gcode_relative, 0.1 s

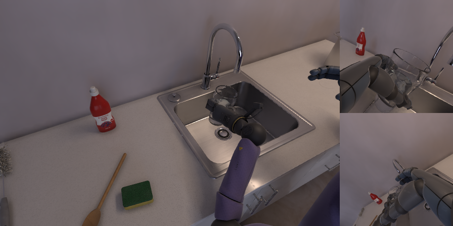R 398 35 321, 29 94 -17, 95 -30 -2, 83, tips 17 -11 104, 26 92 107, 7 92 107. L 609 194 134, 68 -56 -48, -69 -71 -14, 76, tips 17 6 106, 26 -85 107, 7 -85 107. Camera 183 607 667, 64 -29 -71, -43 -90 -3

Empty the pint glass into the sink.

T2 G91 G1 X-0.8 Y-3.2 Z0.6 A3.7 B-1.2 C-0.1 S60.3
